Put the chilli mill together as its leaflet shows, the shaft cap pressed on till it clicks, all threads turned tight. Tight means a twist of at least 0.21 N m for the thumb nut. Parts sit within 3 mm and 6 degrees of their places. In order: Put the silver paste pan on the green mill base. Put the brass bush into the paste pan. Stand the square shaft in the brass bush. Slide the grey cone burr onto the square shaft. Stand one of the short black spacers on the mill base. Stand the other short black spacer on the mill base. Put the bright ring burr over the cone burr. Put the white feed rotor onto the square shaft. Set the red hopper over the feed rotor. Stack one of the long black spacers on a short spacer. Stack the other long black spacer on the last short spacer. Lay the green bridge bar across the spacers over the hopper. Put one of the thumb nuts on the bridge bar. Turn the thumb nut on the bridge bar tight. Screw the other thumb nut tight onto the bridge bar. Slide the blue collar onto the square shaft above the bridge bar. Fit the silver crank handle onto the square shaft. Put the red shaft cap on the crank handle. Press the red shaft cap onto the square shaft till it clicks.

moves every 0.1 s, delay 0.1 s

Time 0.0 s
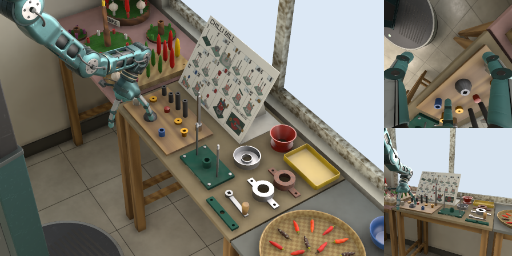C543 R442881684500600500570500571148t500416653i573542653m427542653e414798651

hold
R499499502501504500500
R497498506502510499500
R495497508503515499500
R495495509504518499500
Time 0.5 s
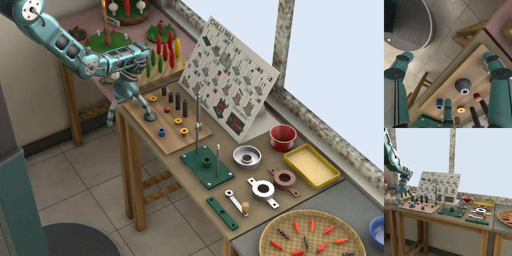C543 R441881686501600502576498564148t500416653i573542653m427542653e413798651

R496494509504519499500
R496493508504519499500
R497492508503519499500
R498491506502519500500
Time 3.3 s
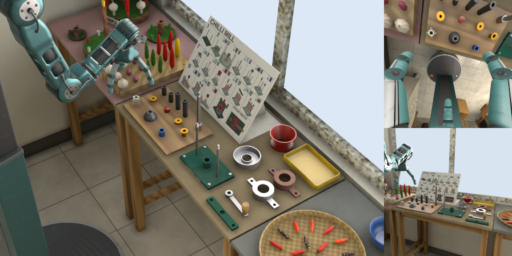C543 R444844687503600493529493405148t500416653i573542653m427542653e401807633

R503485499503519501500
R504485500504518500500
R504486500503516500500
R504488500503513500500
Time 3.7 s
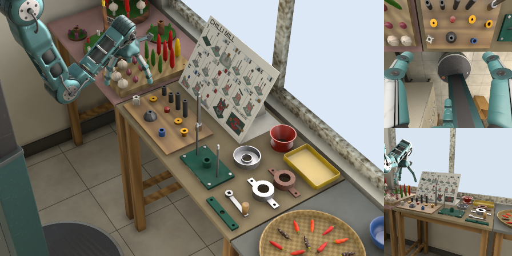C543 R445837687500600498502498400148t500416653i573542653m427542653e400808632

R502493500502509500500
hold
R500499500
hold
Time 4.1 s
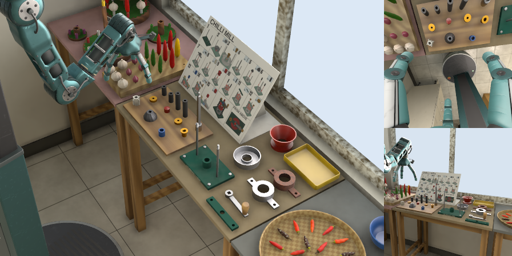C543 R446835687500600500491500400148t500416653i573542653m427542653e399808631

hold
B500500497
B500500488
B500500476
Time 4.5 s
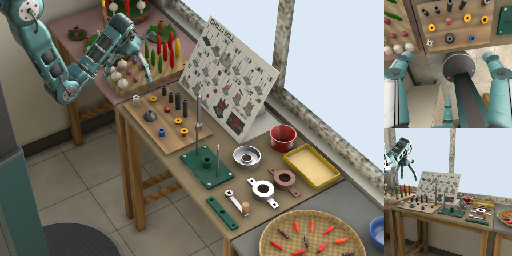C543 R446834686500600500491500400148t500416653i573542653m427542653e400808631

B500500463
R501500499 B500500452
B500500442
B500500434
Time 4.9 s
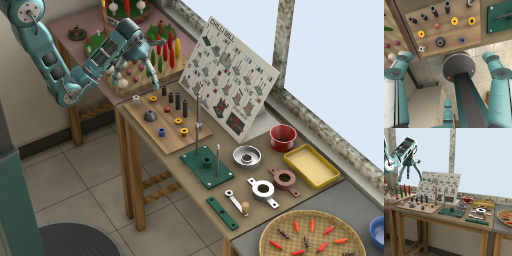C543 R455835677500600500480500402148t500416653i573542653m427542653e402808628

B500500428
B500500424
B500500421
R500500499 B500500419
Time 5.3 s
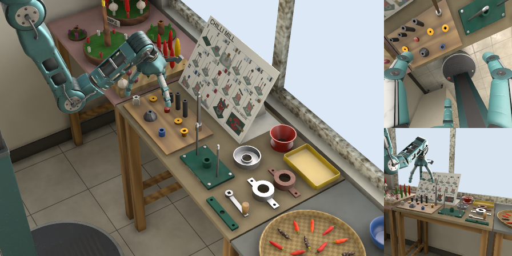C543 R469835657500600500460500409148t500416653i573542653m427542653e406808621

B500500420
B500500423
R500500500 B500500429
B500500435
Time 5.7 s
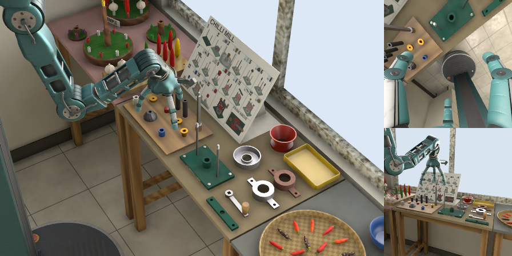C543 R478835633500600500440500420148t500416653i573542653m427542653e409808612

R500500501 B500500444
B500500453
B500500464
B500500476
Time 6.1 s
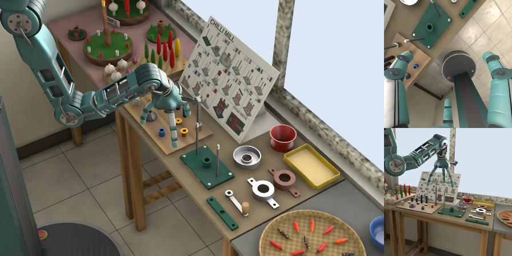C543 R481835615500600500428500431148t500416653i573542653m427542653e410808605

R500500501 B500500488
R500500502 B505500497
B516500501
B530500502
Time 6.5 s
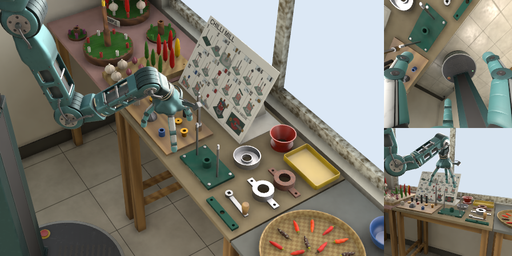C543 R482834612500600500426500433148t500416653i573542653m427542653e411808604

B544500501
B554500501
B561500501
B563500501
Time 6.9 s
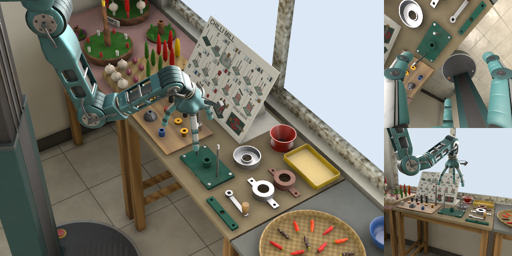C543 R506835613500600500426500433148t500416653i573542653m427542653e434808605

B561500501
B555500500
B546500500
B534500500
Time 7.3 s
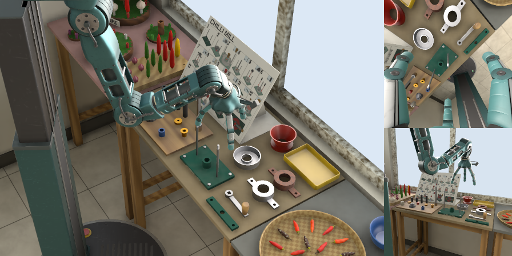C543 R527835614500600500426500433148t500416653i573542653m427542653e453808606

B521500501
B509500504
B507500516
B512500532
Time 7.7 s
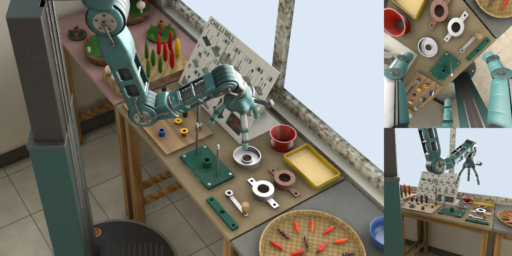C543 R535835616500600500427500432148t500416653i573542653m427542653e464808607

R500500501 B518501543
B518501541
B512500527
hold
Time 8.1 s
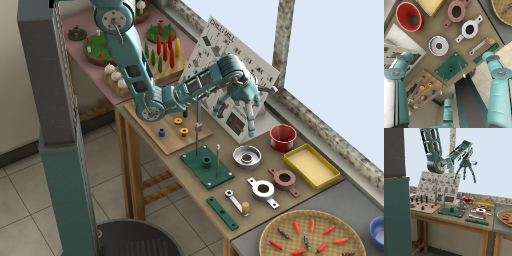C543 R540835629500600500435500424148t500416653i573542653m427542653e469808611

R495497498
hold
hold
hold
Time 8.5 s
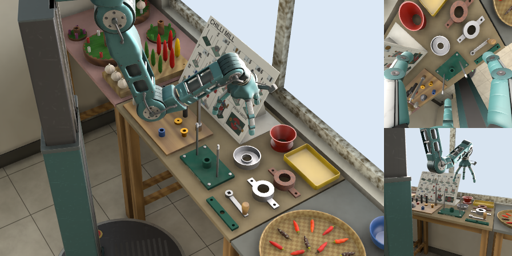C543 R539834629500600500435500424148t500416653i573542653m427542653e470808612

hold
hold
hold
hold
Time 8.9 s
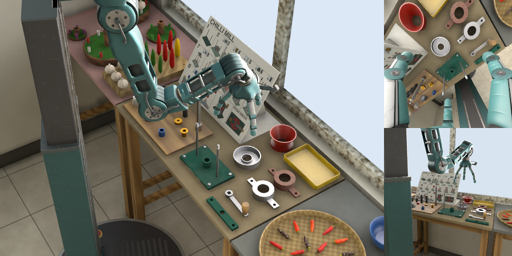C543 R540835629500600500435500424148t500416653i573542653m427542653e470808612

R502513503500501500500t500505500i495497500m505497500
R507530507500503500500t500511500i491495500m509495500
R510544511500505500500t500512500i490494500m510494500
R512551512500506500500t500509500i491495500m509495500
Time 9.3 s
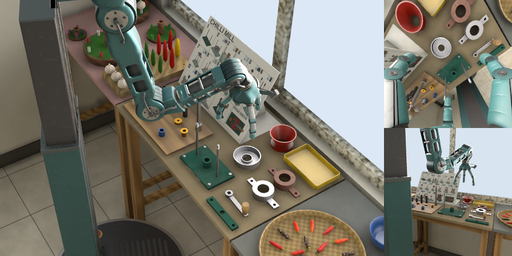C543 R542842631500600500433500426136t500424653i566538653m434538653e469808612

R512554513500506500500t500506500i491495500m509495500
R511555512500506499500t500505500i491495500m509495500
R509555510500505499500t500505500i497498500m503498500
R506553506500504499500t500506500i497498500m503498500
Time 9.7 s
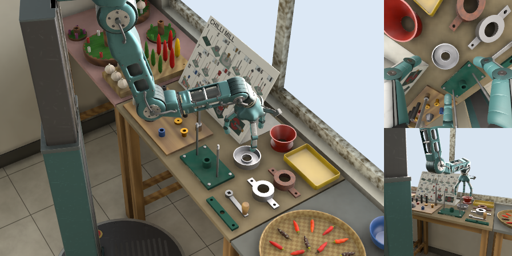C543 R546865636499600500427499432114t500432653i555532653m445532653e469808613

R503545503501503499500t500500501i494497500m506497500
R501535501501502499500t500515501i475485498m525485498
R500519500t500501500i499500500m501500500
R500506500500501499500t500506499i497498500m503498500
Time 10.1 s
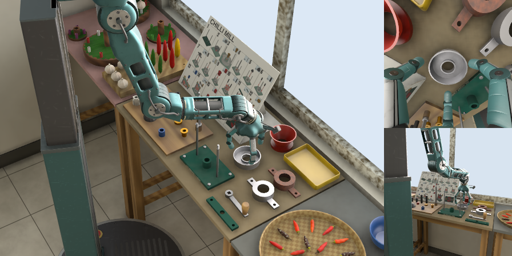C543 R548883638499600500424499435088t500441654i542524653m458524653e472807614

Rt500496499i512507500m488507500
Rt500498499
hold
hold
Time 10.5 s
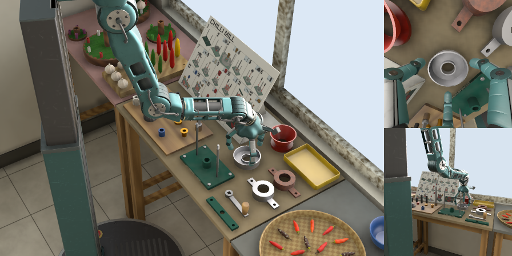C543 R548883638500600500424500435102t500439653i551529653m449529653e472807614

R500509500
R500517500t500505500i498499500m502499500
R500517500t500508500i496498500m504498500
R500511500t500507500
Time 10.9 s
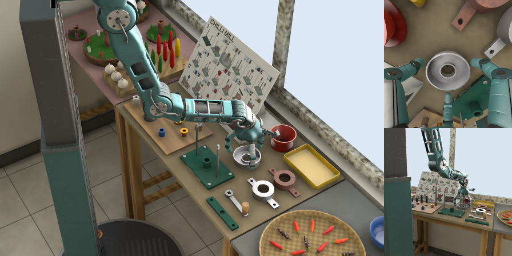C543 R548888638500600500424500435102t500441653i552530653m448530653e473807615

R500506500t500503500i496498500m504498500
Ri496498500m504498500
Ri496498500m504498500
Rt500502500i496498500m504498500
Rt500504500i500500499m504498500
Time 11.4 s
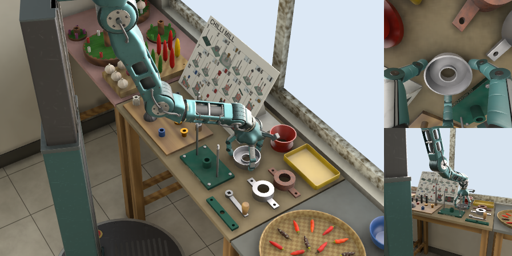C543 R548890638500600500424500435092t500445653i547527653m453527653e474806615

Rt500501500i499500500m501500500
Rt500503500i494497500m505497500
Rt500507499i488493499m510494499
Rt500509499i486492498m513493498
hold
R500497500i488493499
R500483500
R499467500m511494499
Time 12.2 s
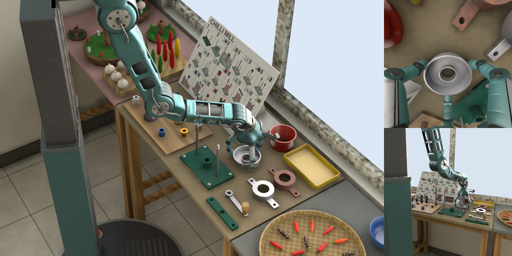C543 R548890638500600500424500435088t500447652i545526652m455526652e474806615

R497455500
R493450499
R482453495
R471459492
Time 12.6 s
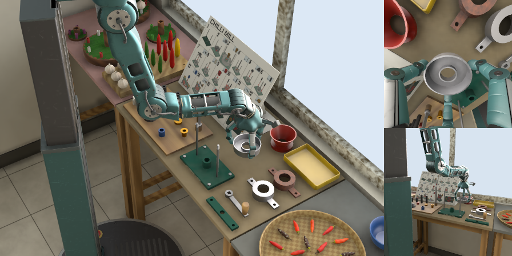C543 R546873638500600500424500435088t500447652i546526652m455526652e468808614

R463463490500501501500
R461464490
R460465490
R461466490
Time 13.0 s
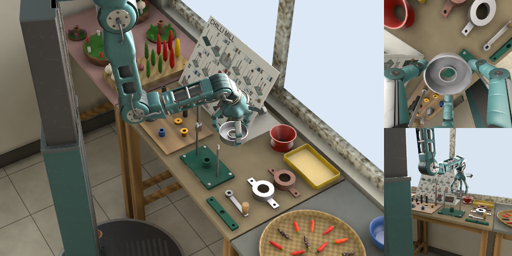C543 R532856634500600500423500436088t500447652i546526652m455526652e454810611

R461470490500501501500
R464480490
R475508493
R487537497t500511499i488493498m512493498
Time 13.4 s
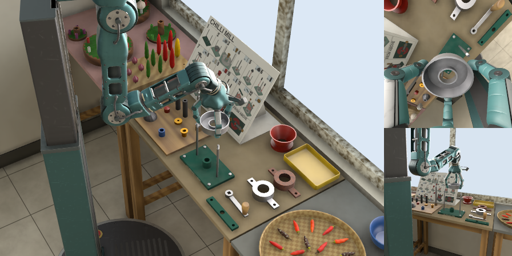C543 R516844630500600500422500437080t500450652i542524652m459523652e441810609

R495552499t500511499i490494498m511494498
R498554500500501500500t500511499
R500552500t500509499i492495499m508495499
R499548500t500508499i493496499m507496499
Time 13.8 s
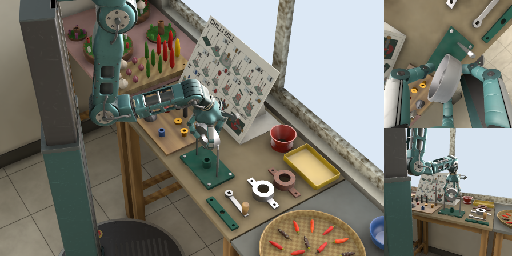C543 R512865629499600500422499437050t500464651i528516650m473516650e434808608

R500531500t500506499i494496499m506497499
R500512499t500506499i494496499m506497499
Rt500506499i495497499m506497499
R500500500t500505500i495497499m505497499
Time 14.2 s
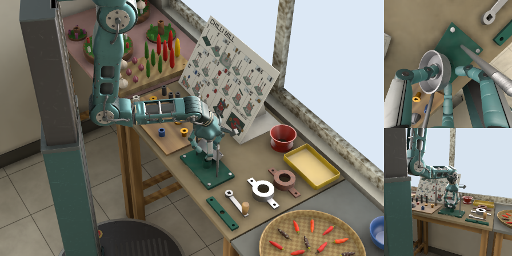C543 R513876629500600500422500437035t500471650i521512649m479512649e434809608

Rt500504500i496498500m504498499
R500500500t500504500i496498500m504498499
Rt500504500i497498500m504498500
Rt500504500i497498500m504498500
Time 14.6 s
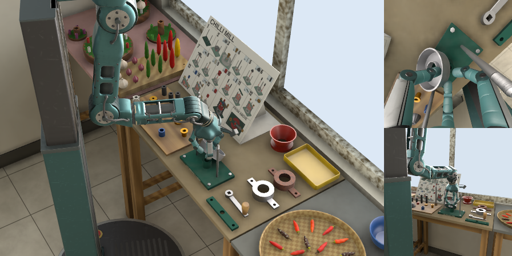C543 R512876629500600500422500437024t500477650i516509649m484509648e434809608

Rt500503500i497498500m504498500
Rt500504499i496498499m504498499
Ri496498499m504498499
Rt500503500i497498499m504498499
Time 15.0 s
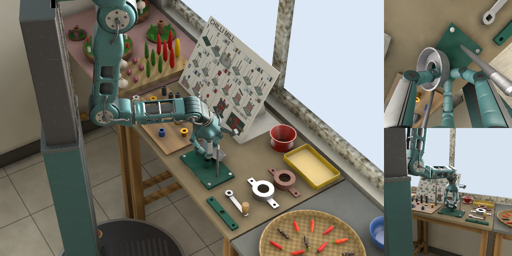C543 R512876629500600500422500437015t500481649i513507648m487507649e434809608

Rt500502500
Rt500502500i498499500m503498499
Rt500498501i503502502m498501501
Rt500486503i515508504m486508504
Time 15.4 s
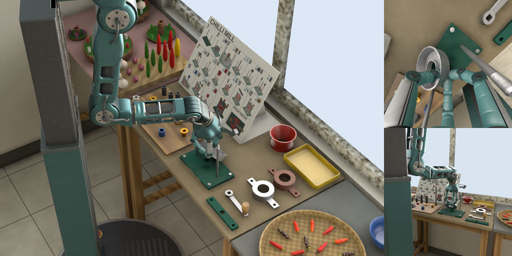C543 R512876629500600500422500437009t500484649i509505648m490506648e434809608

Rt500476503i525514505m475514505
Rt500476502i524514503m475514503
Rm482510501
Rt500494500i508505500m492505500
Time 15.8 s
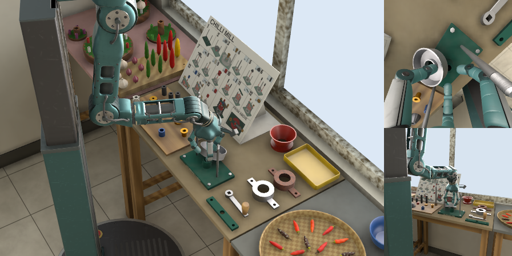C543 R513876629500600500422500437054t500463653i529517652m470517653e434809608

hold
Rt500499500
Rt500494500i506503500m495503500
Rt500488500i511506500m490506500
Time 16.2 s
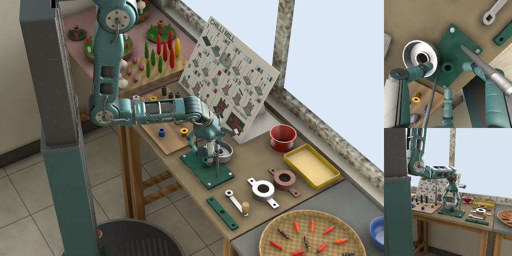C543 R513876629500600500422500437070t500457653i537521652m462522652e434809608

Rt500484500i515508500m486508500
Rt500485500i514508500m487508500
Ri509505500
hold
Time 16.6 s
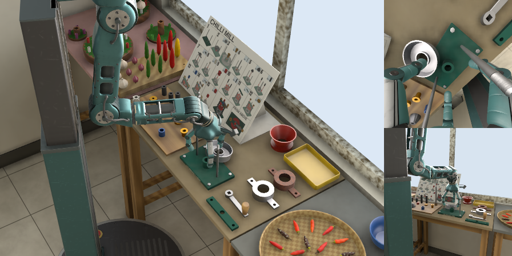C543 R513876629500600500422500437100t500441653i551529653m450529653e434809608

hold
hold
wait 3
R496498511501495499500t500502500m501500500
R493497521501490498500t500506500i495497500m506497500
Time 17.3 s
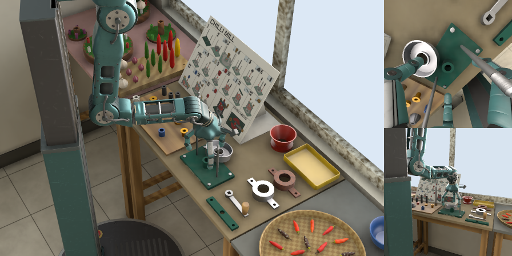C543 R512876629500600500422500437110t500437653i555532653m446531653e434809608

R494498520501486498500t500502500i499499500m501499500
R498499514501483499500t500503500i496498500m503498500
R501499509500482501500t500498500i501501500m498501500
R502500505500482502500
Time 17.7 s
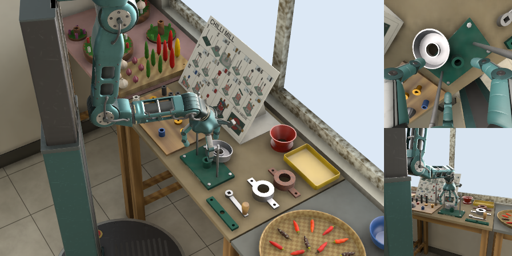C543 R510875636502600502435502424103t500440653i552530653m448530653e434809607

R503501502500482502500
R504500501499482502500
R504500501499482503500
R505501501499482503500
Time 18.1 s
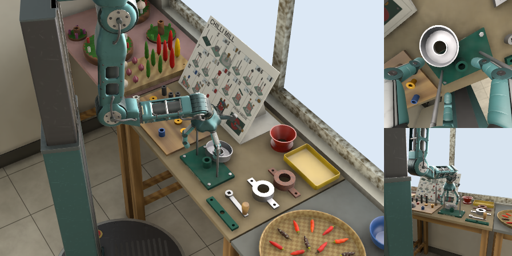C543 R512875637499600501458500409106t500439653i553531653m447531653e440809608

R507502500499482503500
R508502501498482504500
R512504505497483506500
R517507509496486507500
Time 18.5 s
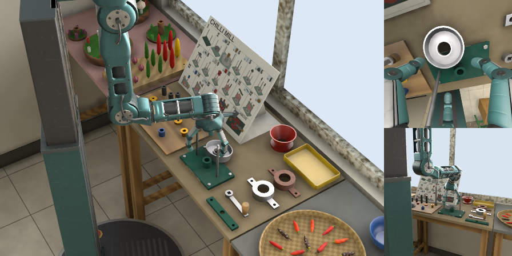C543 R514876638494600497486496401106t500439653i553531653m447531653e453810611

R522509513495495507500
R523509516494503507500
R519507514495506506500
R512504509497505503500
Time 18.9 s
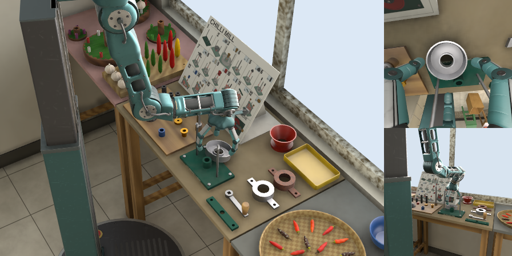C543 R523880643483598489492488401106t500439653i553531653m447531653e470808616

R505502504499503501500
hold
hold
R498510498
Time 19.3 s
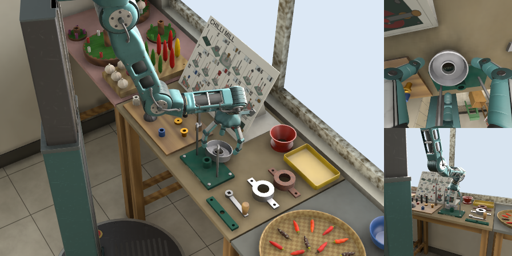C543 R525880645481597488489486402106t500439653i553531653m447531653e472807617

R496520497t500504500i498499500m502499500
R496520497t500506500i496498500m504498500
R497514498
Ri496498500m504498500
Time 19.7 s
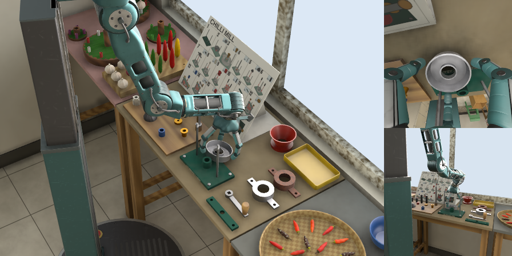C543 R524887644481597488489486402102t500442653i552530653m448530653e472807617

R500502500i496498500m504498500
R500500500i496498500m504498500
Rt500501500i496498500m504498500
Rt500503500i496498500m504498500
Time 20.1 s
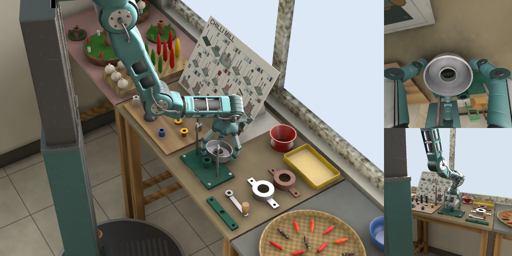C543 R524888644481597488489486402093t500444653i547527653m453527653e473807617

Rt500504500i500500499m504498500
Rt500500499i499500500m501500500
Rt500504499i493496499m507496499
Rt500509499i485492498m513493498
Rt500513499i482490497m517490497
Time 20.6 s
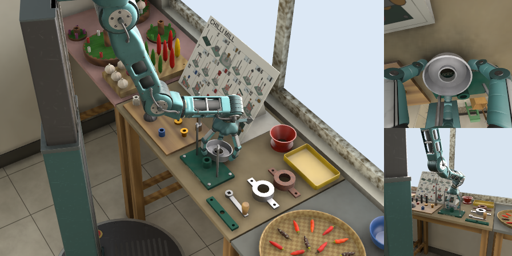C543 R523888644481597488489486402089t500446652i546526652m455526652e473807617

R500498500t500513499
R501491500502499497500i484491498
R501483499504498494500
R499478495507496490500
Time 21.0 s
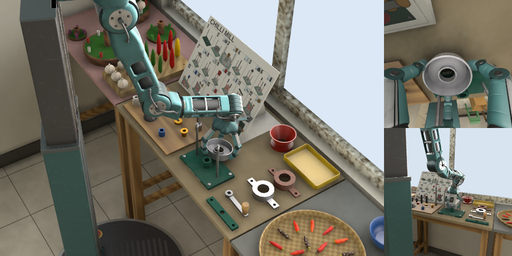C543 R524885644485598491490489401087t500447652i545526652m456525652e469808615

R495477489509495487500
R484479476507496490500
R474483466503498495500
R472491465
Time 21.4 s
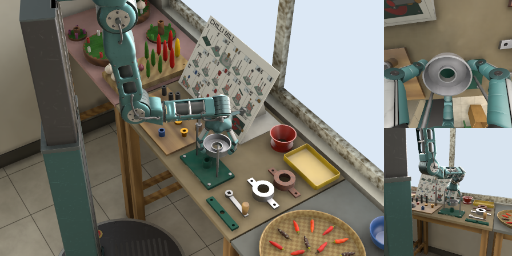C543 R520877637499600500494500400087t500447652i545526652m456525652e457810611

R477499473500500500500
R488508486
R498513498
R502510502
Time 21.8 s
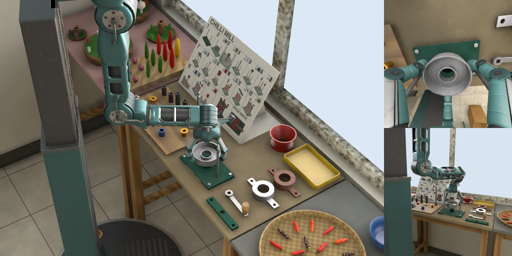C543 R512877628500600500494500400087t500447652i545526652m456525652e446810610

hold
hold
hold
R500501500
